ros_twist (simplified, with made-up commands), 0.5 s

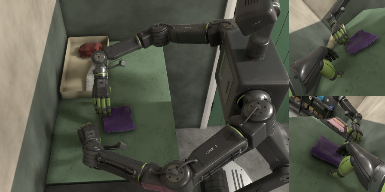R 557 -71 890, -10 29 -95, -6 95 30, 67, tips 15 6 124, 21 88 125, 4 87 125, -12 87 122, -28 89 109. L 601 107 912, 13 -34 -93, -21 91 -36, 50, tips 15 -14 124, 21 -79 125, 4 -79 125, -13 -80 122, -28 -82 109. Base. Camera 402 836 1959, 0 -68 -74, -100 0 0

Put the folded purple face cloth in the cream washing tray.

right_twist: {linear: {x: 0.000, y: 0.000, z: 0.015}, angular: {x: 0.00, y: 0.00, z: 0.00}}
right_gripper: {position: 0.066}
right_thumb: {thumb_x: 0.000, thumb_y: 0.000, thumb_z: 0.000}
right_index: {index_x: 0.000, index_y: 0.000, index_z: 0.000}
right_middle: {middle_x: 0.000, middle_y: 0.000, middle_z: 0.000}
right_ring: {ring_x: 0.000, ring_y: 0.000, ring_z: 0.000}
right_little: {little_x: 0.000, little_y: 0.000, little_z: 0.000}
left_twist: {linear: {x: 0.000, y: 0.000, z: 0.000}, angular: {x: 0.00, y: 0.00, z: 0.00}}
left_gripper: {position: 0.050}
left_thumb: {thumb_x: 0.000, thumb_y: 0.000, thumb_z: 0.000}
left_index: {index_x: 0.000, index_y: 0.000, index_z: 0.000}
left_middle: {middle_x: 0.000, middle_y: 0.000, middle_z: 0.000}
left_ring: {ring_x: 0.000, ring_y: 0.000, ring_z: 0.000}
left_little: {little_x: 0.000, little_y: 0.000, little_z: 0.000}
cmd_vel: {linear: {x: 0.000, y: 0.000}, angular: {z: 0.000}}
